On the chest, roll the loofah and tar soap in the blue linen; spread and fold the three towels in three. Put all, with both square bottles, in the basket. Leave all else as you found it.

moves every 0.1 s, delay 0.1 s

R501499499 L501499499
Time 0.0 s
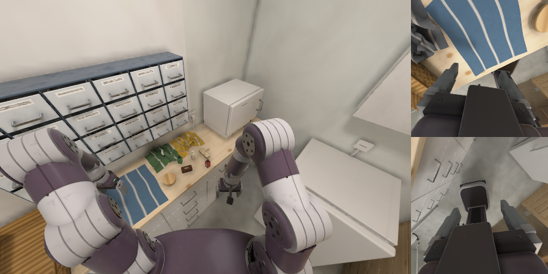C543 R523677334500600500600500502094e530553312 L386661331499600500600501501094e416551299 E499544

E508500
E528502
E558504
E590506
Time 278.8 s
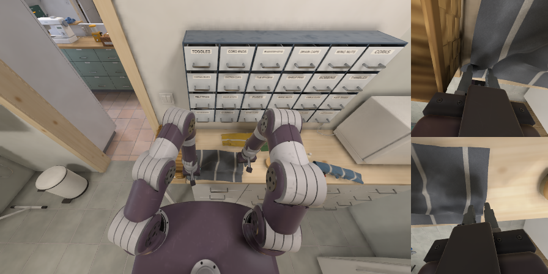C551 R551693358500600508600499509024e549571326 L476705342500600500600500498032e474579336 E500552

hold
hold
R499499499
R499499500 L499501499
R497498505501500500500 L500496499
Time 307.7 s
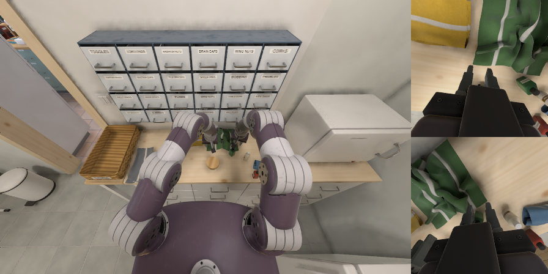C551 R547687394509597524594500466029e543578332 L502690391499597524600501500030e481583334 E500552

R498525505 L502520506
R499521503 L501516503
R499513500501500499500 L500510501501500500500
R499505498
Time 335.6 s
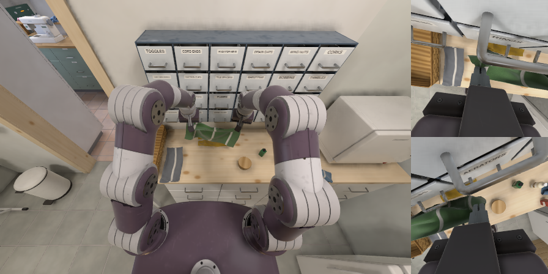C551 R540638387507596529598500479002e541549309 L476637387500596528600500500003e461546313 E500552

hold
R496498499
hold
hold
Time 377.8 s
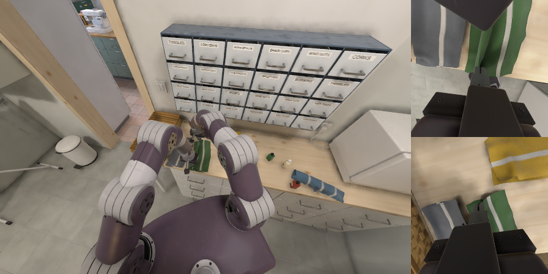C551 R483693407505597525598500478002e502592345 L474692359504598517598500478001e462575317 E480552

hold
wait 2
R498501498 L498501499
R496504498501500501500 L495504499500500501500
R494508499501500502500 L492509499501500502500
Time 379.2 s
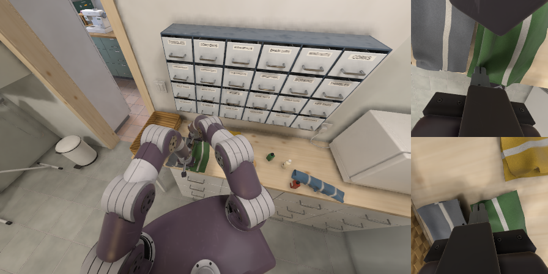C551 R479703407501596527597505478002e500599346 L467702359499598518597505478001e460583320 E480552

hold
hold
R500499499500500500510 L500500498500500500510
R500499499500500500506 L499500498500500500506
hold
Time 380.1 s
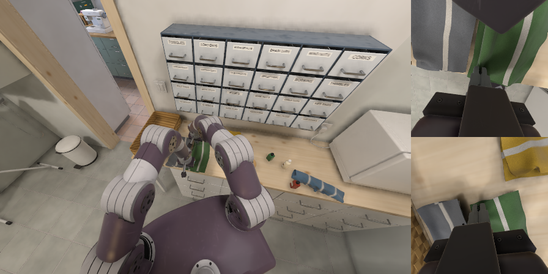C551 R478703407501596526597505478020e500599346 L467702359499598518597505478020e460583320 E480552

R495500500 L495500500
R494499500 L494500500
R495499500 L495500500
R496499500 L497500500
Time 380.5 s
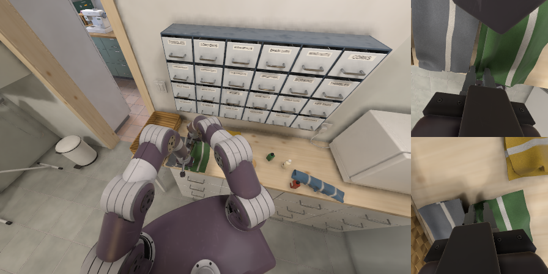C551 R476703407501596526597505478020e499600346 L465702360499598518597505478020e458583320 E480552

hold
L499499499
hold
hold
R500494499 L500494499
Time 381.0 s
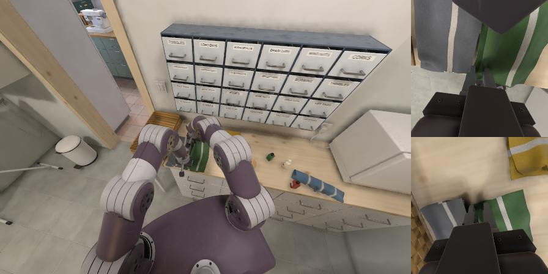C551 R476703408501596526597505478020e498601346 L464702360499598518597505478020e458583320 E480552

R500488498 L501488498
R502481497 L503481497
R505474496 L506475497
R510473494500500499500 L511473496500500499500
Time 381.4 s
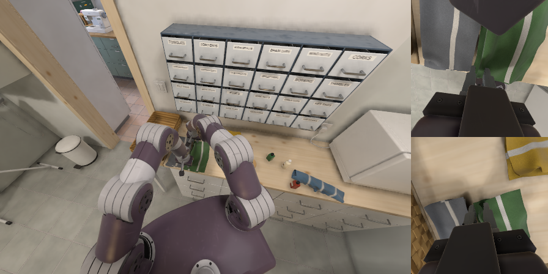C551 R477697407501596527597505478020e500594344 L465696359499598518597505478020e459577317 E480552

R513475493499500498500 L516476494499500498500
R517477493499500497500 L519478494499500497500
R520480493499500497500 L520481494
R517486493499500497500 L517486495499500498500
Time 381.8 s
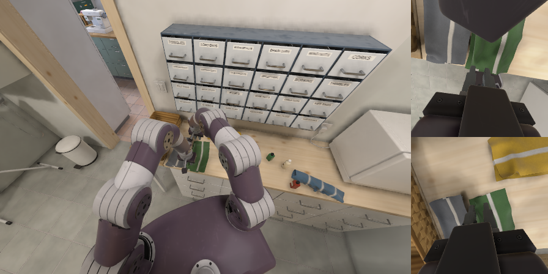C551 R482688405503596526598503478020e502586342 L471687358502598518597502478020e460570314 E480552

R511492494 L511491496
R505496497 L505496498500500499500
R502498499 L501499499
hold
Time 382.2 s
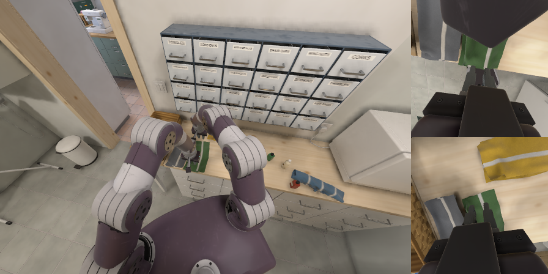C551 R487684404505597526598500478020e505582341 L477682357503598517598501478020e462568312 E480552

hold
R499499498499498499500 L500500499499497500500
R499500498498494499500 L499500499499494500500
R498501498497489498500 L499502500498489500500
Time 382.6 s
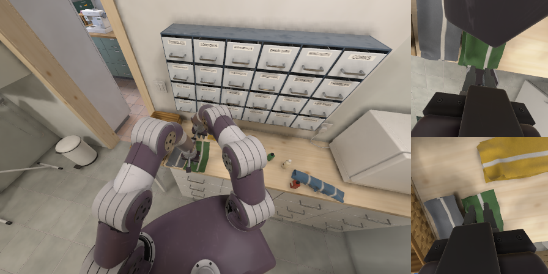C551 R487684403506597525598500479020e505582341 L477683357503599516598500480020e463568312 E480552

R498502496496485497500 L499503500497485500500
R498503496496483497500 L499504500497483500500
R498503497495483497500 L499504500497482500500
R498504497495483497500 L499503500497483500500
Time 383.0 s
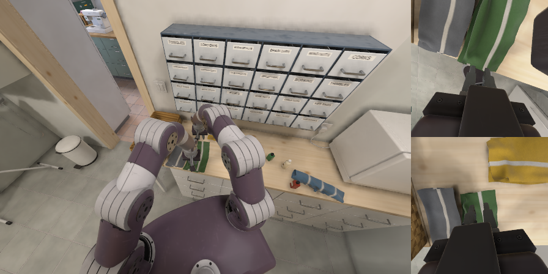C551 R487685403505598521600495500020e505582342 L476684357500599513600500500020e463570313 E480552

R498504497496483498500 L499504500497483500500
R498503497497483498500 L499504501497483500500
R498503498497483498500 L499504500497483499500
R499504497497483498500 L499504500498482499500
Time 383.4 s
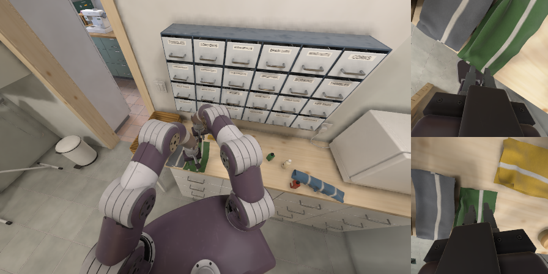C551 R486687402504599515595492530020e504585345 L476687358497600507595501530020e464574315 E480552

R499504498497483499506 L499504500498483499506
R498503498498483499500 L499505499498483499500
R499504498499483499500 L499505500499483498500
R499505498499483500500 L499504500499483498500
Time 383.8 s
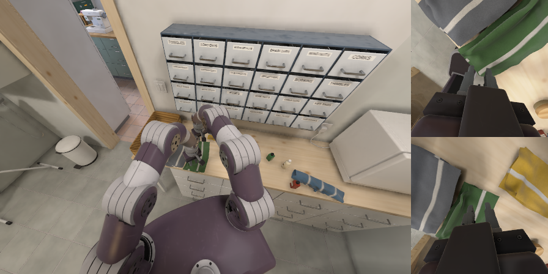C551 R485689401503599512585492551026e504586346 L476689358498600503586500551026e464576317 E480552

R499505499498483500500 L499505499498483498500
R499505499498483500500 L499505499499483498500
R499505499498483500500 L499505500499483499500
R499505498498483500500 L499505500499483499500
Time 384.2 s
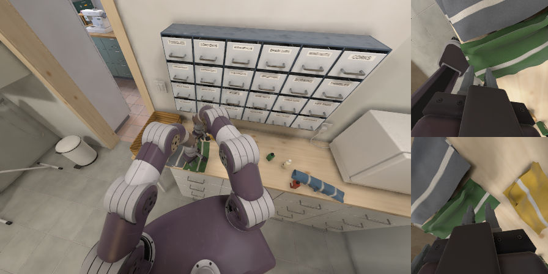C551 R485693401500600509566493574026e505589347 L476692359500600500567499574026e463580319 E480552

R499505498498483501500 L499505500499483498500
R498505499498483501500 L499505500499483498500
R499506498498483501500 L499506499499483499500
R499506499498483501500 L499506499500482499500
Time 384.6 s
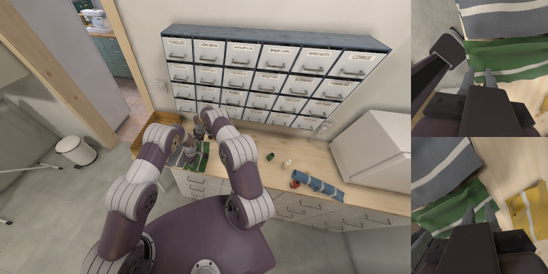C551 R485695401497600505544497590026e505592349 L475694359503600499545500589026e462582320 E480552

R499506499498483501500 L499505500500483498500
R499504498499487501500 L499504499500488499500
R500502499499492501500 L499502499500492499500
R500500499 L500501499
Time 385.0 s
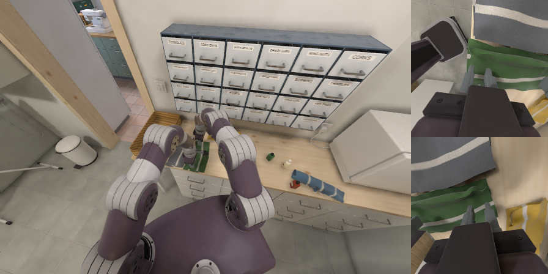C551 R485698401495600502525499597026e506595350 L475697359504600499526500597026e461583320 E480552

L500500499500499500500
hold
hold
hold
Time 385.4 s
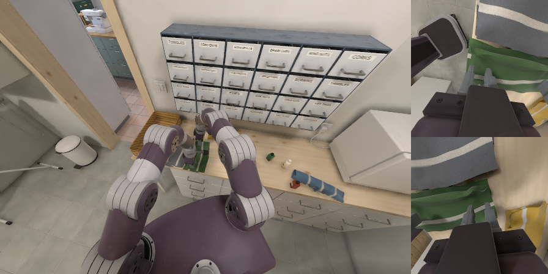C551 R485698401494600501522500597026e506595351 L475697359505600499522500598026e461584321 E480552

hold
R499499498 L499499499
hold
L499498498
hold
L499499499
hold
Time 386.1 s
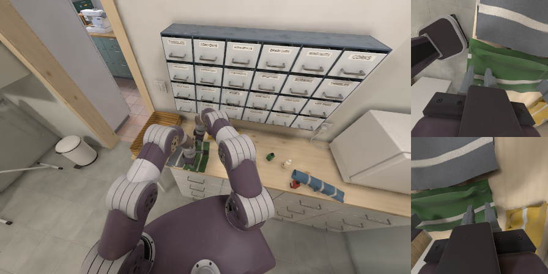C551 R485698401494600501522500597026e506595351 L475697359505600499522500598026e461584321 E480552

R500500498 L499500499
R500502498 L499502499
R499505499 L499505499
R498508500 L499509499
R498511499 L498511499
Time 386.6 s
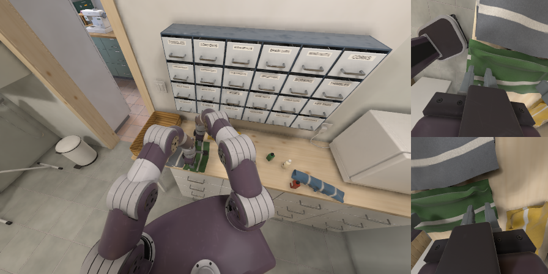C551 R484700401495600501522500597026e506596351 L475698359505600499522500598026e461585321 E480552

R498512499 L497511499
R499509499 L498510499
R499506499 L499506499
R499502499 L499503498
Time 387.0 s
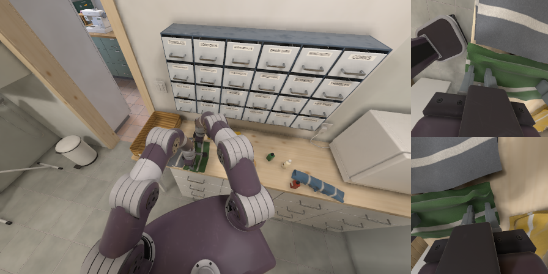C551 R484705401495600501522500597026e505601351 L474704360505600499522500598026e461589322 E480552

hold
R500502499
hold
hold
R499502498500500500497 L500502499500500500497
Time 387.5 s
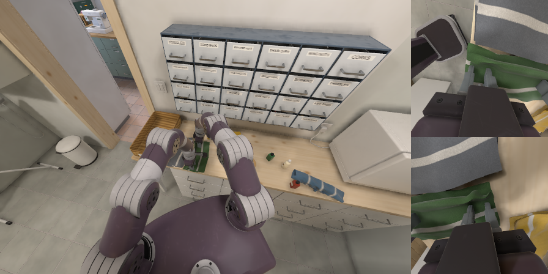C551 R484705402495600501522500597026e505601352 L474704360505600499522500598026e461590323 E480552

R499502497500500500493 L500502500500500500493
R499502496 L500501501
R499502496499500500496 L500501501500500500496
R499501496 L500501501
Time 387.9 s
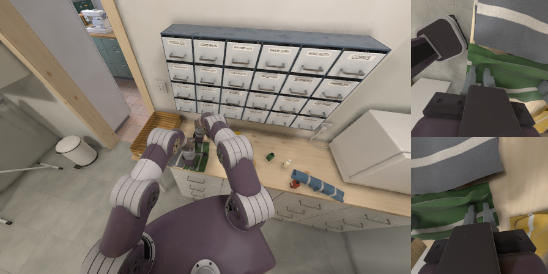C551 R484705401495600502522499597015e505601352 L474704360505600499522500598015e461590323 E480552

R500501495499500500496 L500501501501500499496
R500502495 L500501501
R499502495499500500497 L500501501500500500496
L501502502
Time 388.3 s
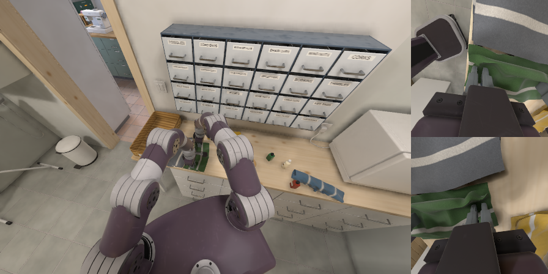C551 R484705400495600502522499598007e505600352 L474704361505600499522500598010e461590323 E480552

R499502496500500500497 L501502502500500500497
R499502495
L500501500501500499497
R499501496 L500501501
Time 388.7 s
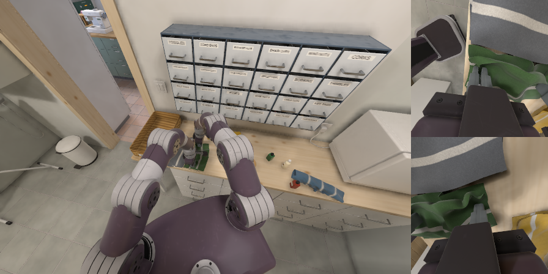C551 R483705400495600502522499598000e504600351 L474704362505600498522501598008e461591324 E480552

R499501496 L500502501500500500497
hold
R500502497
hold
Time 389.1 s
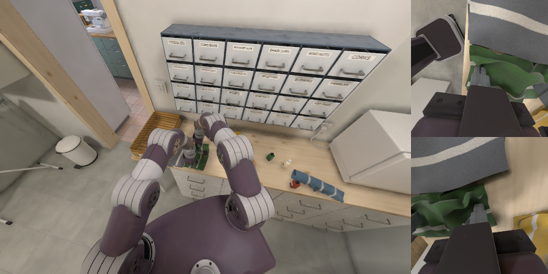C551 R483705399495600502522499598000e504600351 L475704363505600499522500598002e461591324 E480552

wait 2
R500501499 L500500499
R500501501 L499498498
R501502503 L498496498
R501502504 L497494498
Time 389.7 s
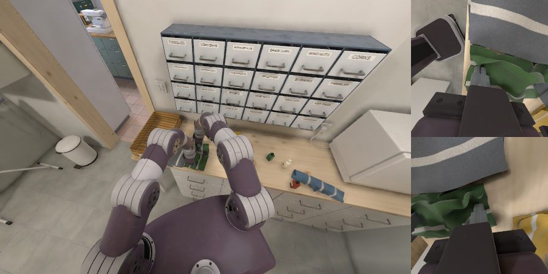C551 R483705400495600502522499598000e504600351 L474703362505600499522500598002e461591323 E480552

R501501503 L495495499
R501501502 L494497499
R501502501 L492498500
L491498501
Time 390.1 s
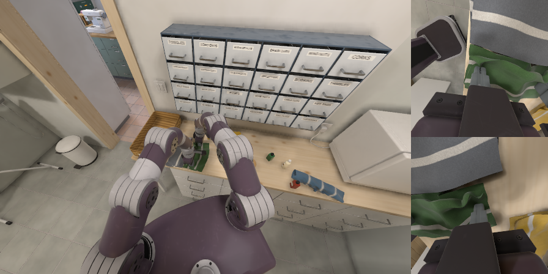C551 R484705401495600502522499598000e505601352 L472702362505600499522500598002e459589323 E480552

R500501499 L492499500
L495499500
hold
hold
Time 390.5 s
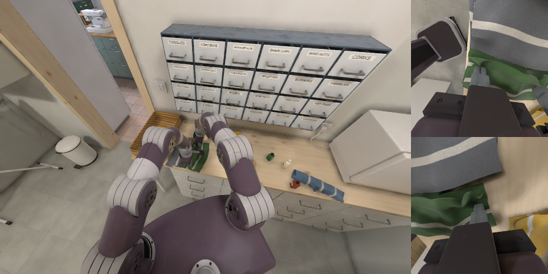C551 R484705402495600502522499598000e505601352 L470702363505600499522500598002e458589323 E480552

R500502499
hold
L499500499
L499501499
L499502498
L500503497
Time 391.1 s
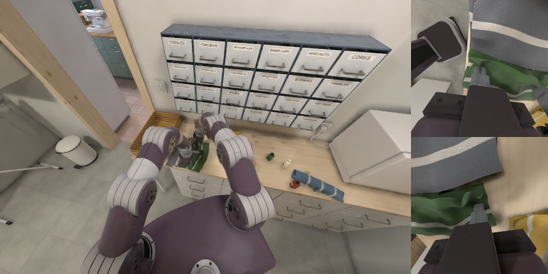C551 R484705402495600502522499598000e505601352 L469702362505600499522500598002e458589324 E480552

L499504497
L499504498
L500503498
hold
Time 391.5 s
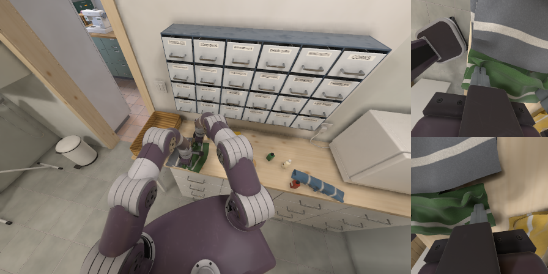C551 R484705402495600502522499598000e505601352 L469704362505600499522500598002e458590324 E480552

hold
hold
L499500497500500500510
L499500496500500500514
L499501495
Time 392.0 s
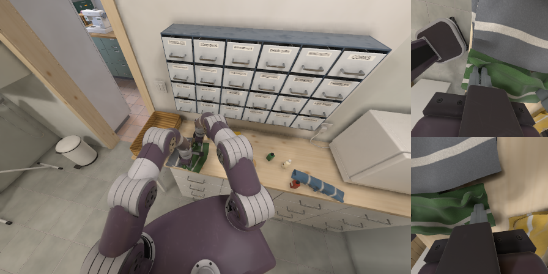C551 R484705402495600502522499598000e505601352 L469704361505600499522500598016e458590324 E480552

L499501495500500500506
L498500495
L498500495
hold
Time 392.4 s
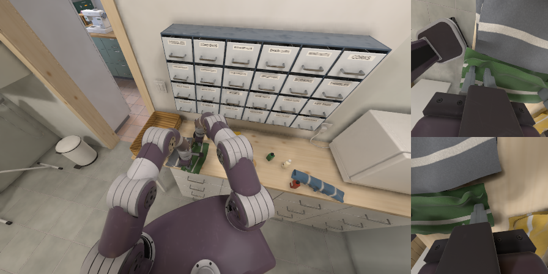C551 R484705402495600502522499598000e505601352 L469704360505600499522500598022e458589324 E480552

L500501498
hold
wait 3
R500501499 L500499499
R500496498 L500495499
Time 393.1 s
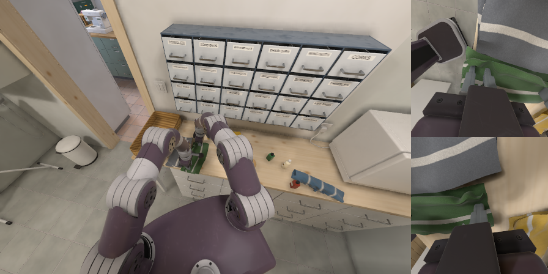C551 R484705402495600502522499598000e505601352 L469704359505600499522500598022e458588323 E480552

R500490497 L500489499
R499485497 L500485499500501500500
R499483497500502500507 L500484499500502500500
R500486497500504500500 L501487498501504500500
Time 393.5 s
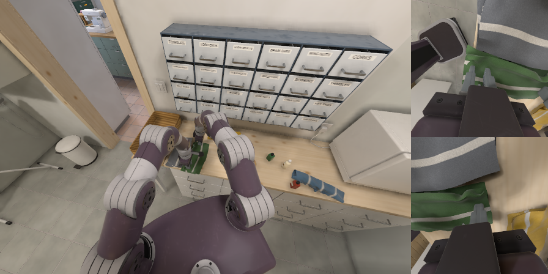C551 R484700401495600502523499597003e505596351 L469698359505600499523500597022e457584321 E480552

R501490498501506500500 L502491498501506501500
R501492499502509499500 L503493499501509501500
R502493500502512499506 L503494499501512501504
R502494499502513499500 L503494498501514502500
